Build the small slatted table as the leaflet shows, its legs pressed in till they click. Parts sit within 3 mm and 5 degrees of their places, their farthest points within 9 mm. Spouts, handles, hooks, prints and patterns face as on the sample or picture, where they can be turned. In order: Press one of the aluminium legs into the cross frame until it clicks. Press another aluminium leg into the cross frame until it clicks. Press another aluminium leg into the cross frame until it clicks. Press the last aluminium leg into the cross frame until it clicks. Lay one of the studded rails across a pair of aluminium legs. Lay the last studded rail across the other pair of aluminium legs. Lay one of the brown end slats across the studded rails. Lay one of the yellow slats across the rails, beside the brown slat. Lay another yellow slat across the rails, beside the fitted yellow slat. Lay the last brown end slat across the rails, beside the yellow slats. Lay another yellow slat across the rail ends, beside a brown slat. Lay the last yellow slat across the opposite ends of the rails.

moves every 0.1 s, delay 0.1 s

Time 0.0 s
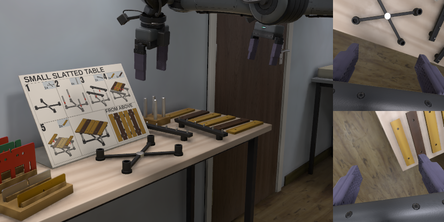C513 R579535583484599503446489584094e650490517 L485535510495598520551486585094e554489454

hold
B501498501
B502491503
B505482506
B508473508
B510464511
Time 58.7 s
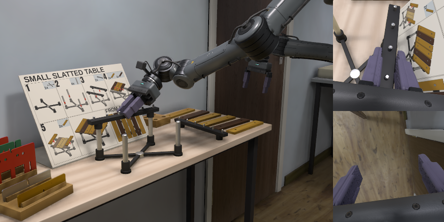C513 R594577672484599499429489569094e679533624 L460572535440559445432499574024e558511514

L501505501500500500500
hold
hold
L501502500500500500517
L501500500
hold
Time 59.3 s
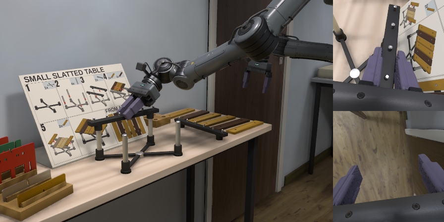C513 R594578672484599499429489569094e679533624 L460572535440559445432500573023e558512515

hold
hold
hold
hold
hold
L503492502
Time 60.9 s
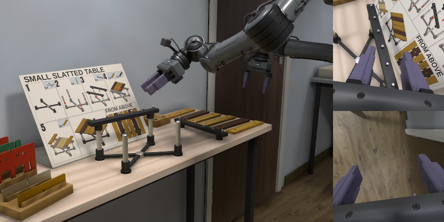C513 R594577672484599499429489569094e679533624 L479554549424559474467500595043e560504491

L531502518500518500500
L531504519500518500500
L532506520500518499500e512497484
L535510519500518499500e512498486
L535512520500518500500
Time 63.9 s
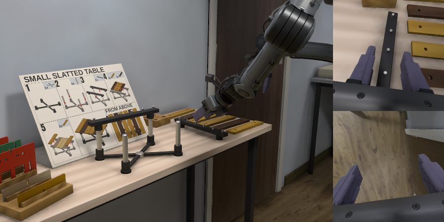C513 R594577672484599499429489569094e679533624 L526587588449562560576500565043e569505481

L497518505500500501460
L497516504500500501460
L497512503500500500460
L498507501
L500503500500500500466
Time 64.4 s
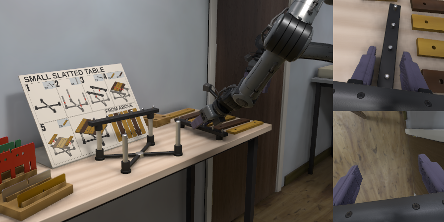C513 R594577672484599500429489569094e679533624 L524596590449561560576500564034e571510486

hold
hold
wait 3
L501494500
L500485498500499499500
L494472492500494500500
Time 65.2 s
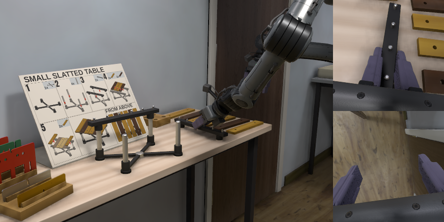C513 R594577672484599499429489569094e679533624 L524595590449561560576500564023e571510486

L490465486500489500500
L488465482500485500500
L486468479500483500500
L486471478500483500500
L486473478500482501500
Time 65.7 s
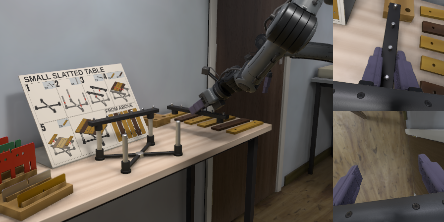C513 R594577672484599499429489569094e679533624 L519578582438562548561500579023e570503478

L486475476500482501500
L485477474500482500500
L483478472500482500500
L483479470500482500500
L483481468500482500500
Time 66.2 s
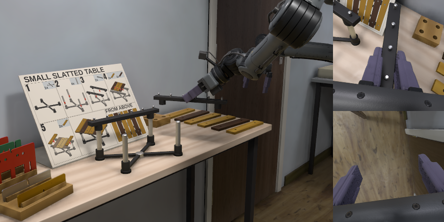C513 R594577672484599499429489569094e679533624 L511564568425561524531500595023e570500474

L481483466500482501500
L480485464500482501500
L480487462499482500500
L479489460499482500500
L479491460500482500500
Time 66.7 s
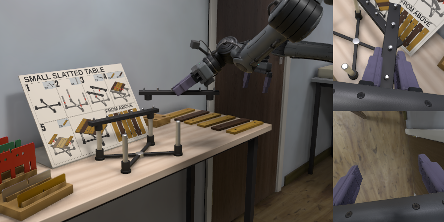C513 R594577672484599499429489569094e679533624 L501555549421561498497500600023e569496472

L481494462500483500500
L482497463500483500500
L483501465500482500500
L484504467500482500500
L485508470500482500500
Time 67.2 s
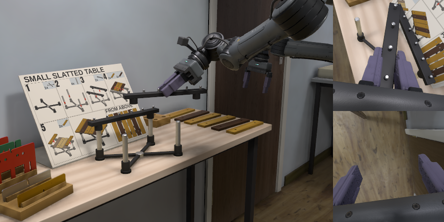C513 R594577672484599499429489569094e679533624 L491553528426561471464500593023e571496470

L486513471500482500500
L488518474499483500500
L489521477499485500500
L493520485500490500500
L498517493500495500500
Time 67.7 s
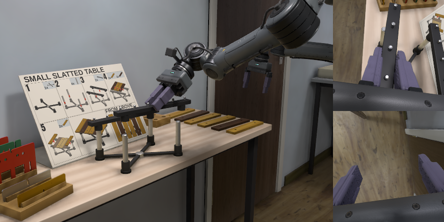C513 R594577672484599500429489569094e679533624 L484561512440561449436501577023e569501477

L500510498e501507507
hold
L500500500
hold
L500500500
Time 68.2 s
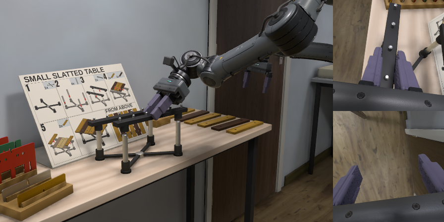C513 R594577672484599499429489569094e679533624 L483566510442561446432501574023e570505480

L500504500501500501500
L500507500
L501509500
L500509500
L500509500
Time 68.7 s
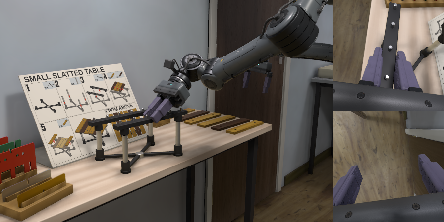C513 R594577672484599499429489569094e679533624 L483568510441561447432499574023e571506481

L500510500
L500511500
L501510500
L501507500
hold
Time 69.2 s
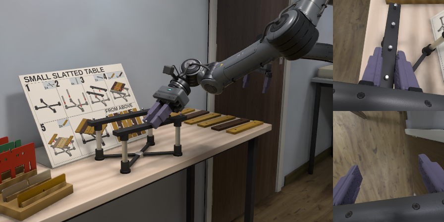C513 R594577672484599499429489569094e679533624 L483572510441561447432499573023e572508482

hold
L501502500500500500518
L501500500
hold
hold
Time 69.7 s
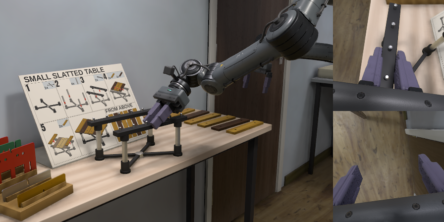C513 R594577672484599499429489569094e679533624 L483572510441561446432499573023e572508482

hold
hold
hold
hold
L501494501
L503486502500500500511
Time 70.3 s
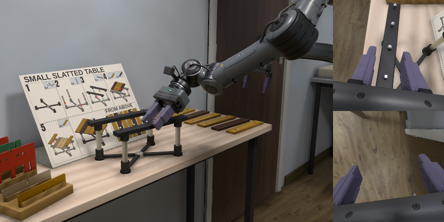C513 R594577672484599499429489569094e679533624 L483572510441561446432499573041e572508482

L505474502
L508465502
L511463496
L514467489
L513476489
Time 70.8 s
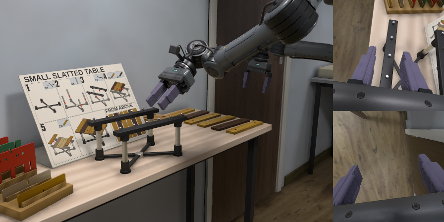C513 R594577672484599499429489569094e679533624 L488556510441561447432499574041e568498474

L508485492
L503493497
L501498499
hold
hold
hold
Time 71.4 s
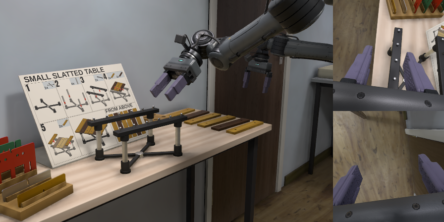C513 R594577672484599499429489569094e679533624 L491550507441561447432499573052e568492469

hold
L499500501
L497500506499504500500
L494499515497510500500
L492497527495517500500
L490496539494525500500
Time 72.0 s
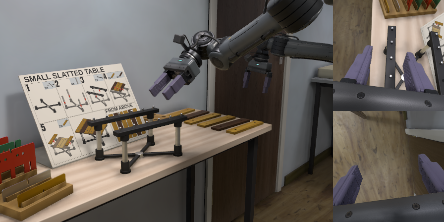C513 R594577672484599499429489569094e679533624 L489550512436559451440502580052e568491469

L491497550492531500500e492496504
L497499562491537501500
L505500573491542501500
L519504579491547500500
L535509582491550499500e492489500
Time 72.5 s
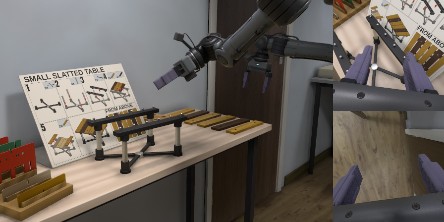C513 R594577672484599500429489569094e679533624 L487549544416554493503517598052e562488471

L552512581491552498500e490486501
L568514574493554497500e491486500
L584517562495553495500e492486499
L595517546496552494500e493486499
L600513531498549492500e494486498
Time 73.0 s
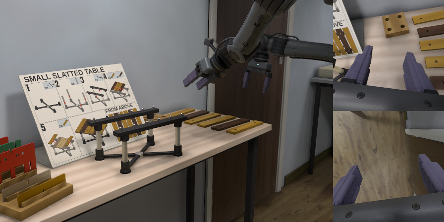C513 R594577672484599499429489569094e679533624 L522556584446561558583526549052e558482472

L601509515499545491500e494487499
L597505501501541490500e495488499
L588500491502536489500e496488498
L576496485502530489500e498491498
L562493484502524489500e498493499
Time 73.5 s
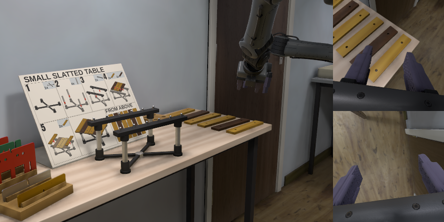C513 R594577672484599499429489569094e679533624 L573559588511564576597510477052e555475471

L548493485501519491500e498495500
L532494488501513494500e499496499
L517497493501507496500e499498500
L507499497
hold
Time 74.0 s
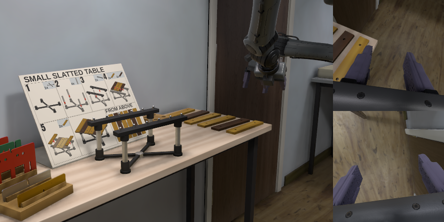C513 R594577672484599499429489569094e679533624 L592557582538559571588500453052e554473470

hold
hold
B502503495
B508509482
B517517464
B524523449
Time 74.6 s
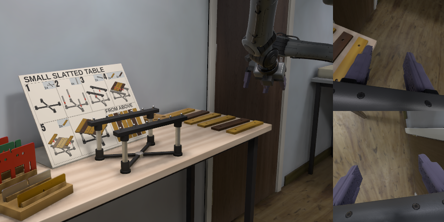C513 R595578673484599500430489571094e678533623 L591557582540559570587500451052e550473472

B529527440
B531529436
B530528438
B526525446
B520519458
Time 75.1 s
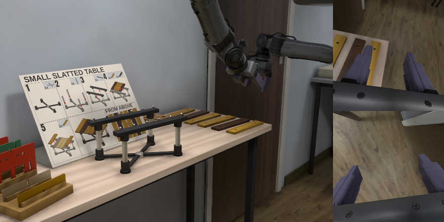C513 R597577679484599503448489585094e667533612 L573557592554559560574500433052e509473493

B512511474
L502500500
hold
hold
hold
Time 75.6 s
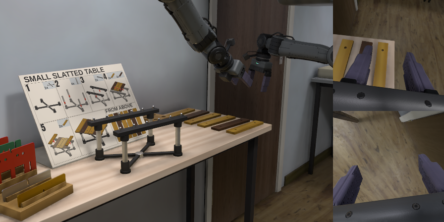C513 R599577682485599505455489589094e663533609 L567557597559559555568500427052e495473504

hold
hold
L499505505
L496513511
L492524518
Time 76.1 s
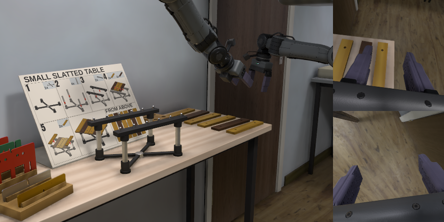C513 R598577682485599505455489589094e663533609 L567557598559559555568500427052e495474505

L490534523
L489541524
L490544523
L492541520
L496536516
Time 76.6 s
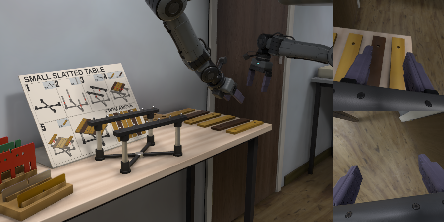C513 R598577682485599505455489589094e663533609 L562576609559559555568500427052e495486519

L500527511
L502518508
L502509504
hold
hold
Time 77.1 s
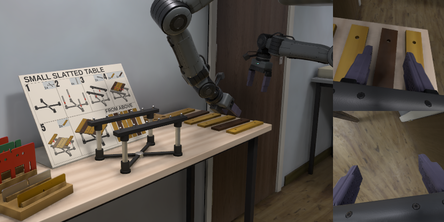C513 R598577682485599505455489589094e663533609 L561589615559559555568500427052e499495527

L499500499
L500501500
L500505500
L500509499
L499513499
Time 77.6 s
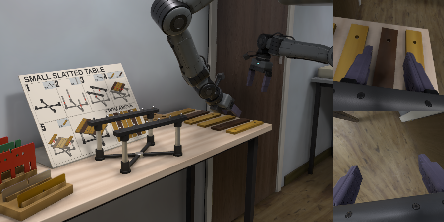C513 R598577682485599505455489589094e663533609 L561590615559559555568500427052e499495527

L499516499500499500460
L500515500500499500460
L500511500500500501460
L500505500
L500501500500500500460
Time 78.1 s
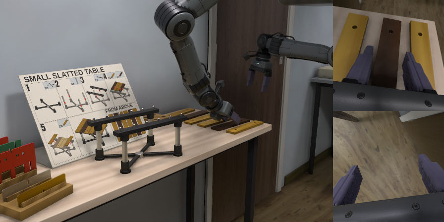C513 R599577682485599505455489589094e663533609 L561598615558559556569500427043e501499529

L500501499499500500490
L500501499499500500490
L500501499500500500490
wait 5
L500492499
L498483498499499500500
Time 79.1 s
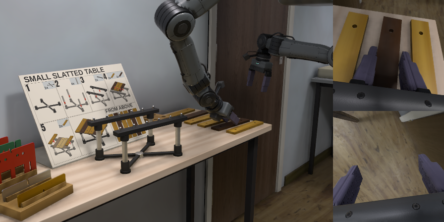C513 R598577682485599505455489589094e663533609 L561598615558559555569501427038e501499529

L490473492500496500500
L481466484500492500500
L474467476500488500500e491469460
L469471472501485499500e495467457
L466474469501483499500
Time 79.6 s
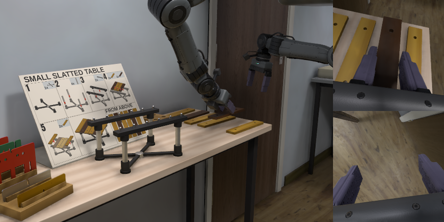C513 R598577682485599505455489589094e663533609 L554584608551560561577500436038e497488516

L465476467500483500500
L464477466500483500500
L463478466501483500500
L463480466501483500500
L463481466500483500500
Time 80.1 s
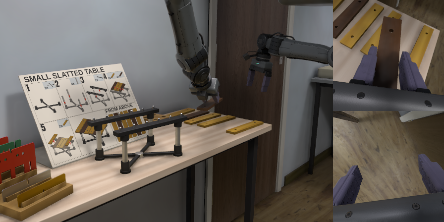C513 R598577682485599505455489589094e663533609 L534570590529560575593500464038e500468493

L463481465500484500500
L462481464500484500500
L462482464500484500500
L462484464501484500500
L461485463501484500500
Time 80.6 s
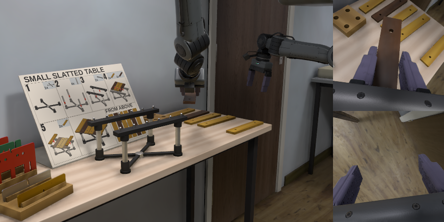C513 R598577682485599505455489589094e663533609 L514559570504560580600500494038e506449481

L461486462500485501500e513476488
L461488461500484501500
L460491462500484500500
L460494461500484500500
L459495461500483500500
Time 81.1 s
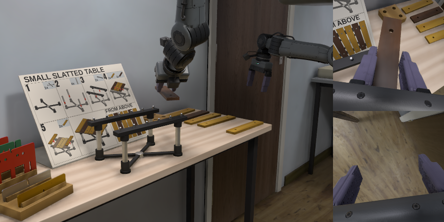C513 R598577682485599505455489589094e663532609 L492552548480560578597500524038e512437475

L460498460500482500500
L460501460500482500500
L462505462500484501500
L465508465500485501500e499511499
L470513470500486500500
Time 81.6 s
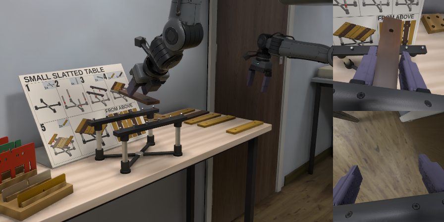C513 R598577682485599505455489589094e663532609 L471552526457559568584500554038e513437475

L477518477500489500500
L486520486499494500500
L494518493499497500500
L498511497
hold
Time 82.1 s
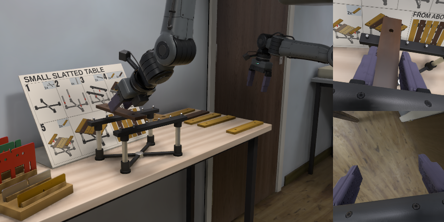C513 R598577682485599505455489589094e663532609 L460561515446559559574500567038e510446477

hold
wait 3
L501500500
hold
hold
hold
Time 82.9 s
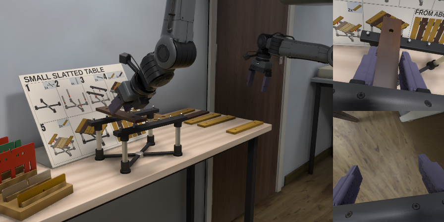C513 R598577682485599505455489589094e663532609 L460562515446560559574501567038e509447477

L500504500
L500507500
L500508501
L500508500500499500510
L500508499
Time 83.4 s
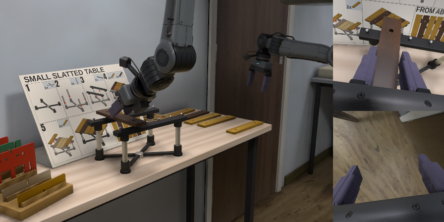C513 R598577682485599505455489589094e663532609 L460564515446560559574501567038e508449478

L500507500
L500505500
hold
hold
hold
hold
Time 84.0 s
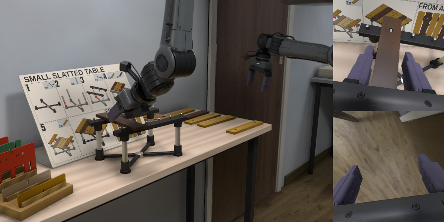C513 R598577682485599505455489589094e663532609 L460567515445560559574501568048e507452480

hold
L500492501
L502483502500501500500
L508476510500505500500
L516473521500508500505
L524478533500512500500
